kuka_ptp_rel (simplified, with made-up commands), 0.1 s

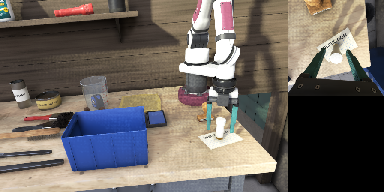R joints -42 32 123 -8 29 13, 244 222 46, 1 0 -100, -38 93 0, 61. Camera 811 430 426, -66 -64 -40, -67 74 -8

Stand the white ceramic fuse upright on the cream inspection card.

PTP_REL {A1 0.00, A2 -1.76, A3 -0.09, A4 -0.54, A5 2.13, A6 -0.57}
GRIP(69.0)
